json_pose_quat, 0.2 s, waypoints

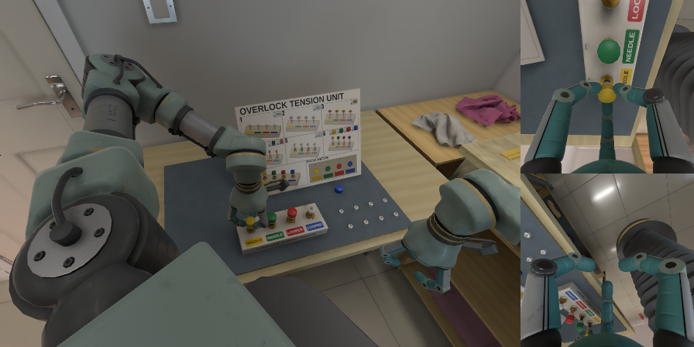R 464 1 138, 0 0 -100, -99 -12 0, 36, tips 0 -26 132, 23 13 133, -23 13 133. L 307 343 94, 0 -1 -100, 8 -100 1, 21, tips 0 18 146, 16 -9 146, -17 -9 146. Base. Head 47 46. Camera 81 61 664, 47 50 -73, 73 -68 0
{"right": {"position": [0.464, 0.001, 0.138], "rotation": [0.001, -0.748, 0.664, -0.002], "gripper": 0.036, "thumb": [0.000, -0.026, 0.132], "index": [0.023, 0.013, 0.133], "middle": [-0.023, 0.013, 0.133]}, "left": {"position": [0.307, 0.343, 0.094], "rotation": [0.003, 0.999, 0.041, 0.000], "gripper": 0.021, "thumb": [0.000, 0.018, 0.146], "index": [0.016, -0.009, 0.146], "middle": [-0.017, -0.009, 0.146]}, "base": [0.000, 0.000, 0.000], "head": [0.819, 0.811]}

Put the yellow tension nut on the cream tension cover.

{"right": {"position": [0.464, 0.001, 0.137], "index": [0.023, 0.012, 0.132]}, "left": {"rotation": [0.003, 0.968, -0.250, -0.001], "gripper": 0.006, "thumb": [0.000, 0.009, 0.142], "index": [0.003, -0.002, 0.140], "middle": [-0.003, -0.003, 0.140]}}
